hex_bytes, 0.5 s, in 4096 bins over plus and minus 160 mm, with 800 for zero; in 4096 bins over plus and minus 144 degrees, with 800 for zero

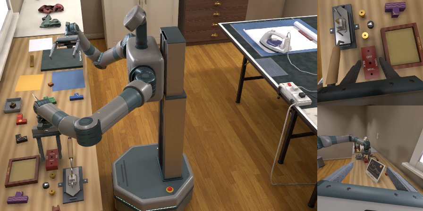R -548 934 1790, -5 23 -97, -99 11 8, 128. L -511 1186 1217, 6 95 -29, -98 0 -21, 70. Base. Camera 2016, 0 58 81, 100 -1 0

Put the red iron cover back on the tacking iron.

8008008008008008000008017F980D8038018009FC800800800
